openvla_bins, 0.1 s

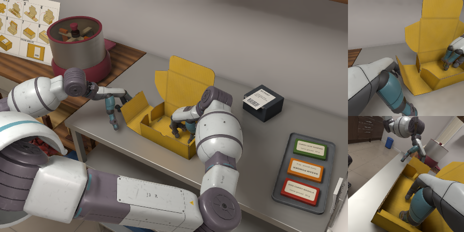R 37 81 1509, 1 74 67, -81 -39 44, 23, tips 21 28 153, 22 89 155, 9 55 93. L -192 6 1588, 40 86 32, -60 51 -62, 71, tips 22 2 153, 21 -124 153, 8 -54 93. Base. Camera 1085, -2 -75 -66

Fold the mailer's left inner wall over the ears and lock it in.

128 128 128 128 128 128 68 128 128 128 128 128 128 128 128 128 130 124 124 128 128 128 153 128 128 128 128 129 127 128 128 128 128 128 128
